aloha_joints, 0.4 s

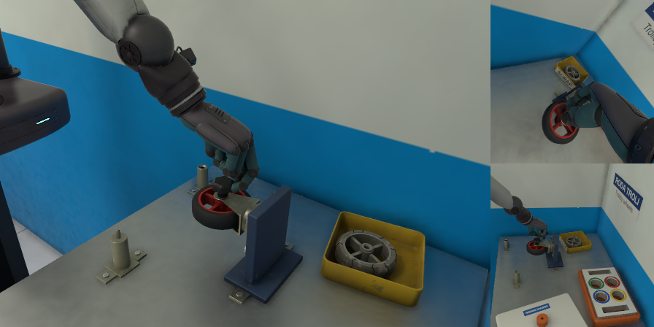R joints 3 29 14 110 3 5 -14, 562 107 967, 0 0 -100, 95 31 0, 0, tips 30 60 112, 22 59 123, 3 62 124, -10 44 56, -22 42 51. Torso joints 715. Base. Camera 811 -352 1286, -38 79 -48, 89 45 5
[0.059, 0.508, 0.241, 1.923, 0.044, 0.080, -0.247, 0.00, 0.030, 0.060, 0.112, 0.022, 0.059, 0.123, 0.003, 0.062, 0.124, -0.010, 0.044, 0.056, -0.022, 0.042, 0.051, 0.715, 0.000, 0.000, 0.000]

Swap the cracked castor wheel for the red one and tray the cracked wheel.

[0.071, 0.475, 0.243, 1.930, 0.046, 0.116, -0.247, 0.47, 0.018, 0.016, 0.123, 0.023, 0.081, 0.127, 0.006, 0.079, 0.125, -0.010, 0.040, 0.065, -0.021, 0.040, 0.056, 0.715, -0.001, 0.000, -0.001]
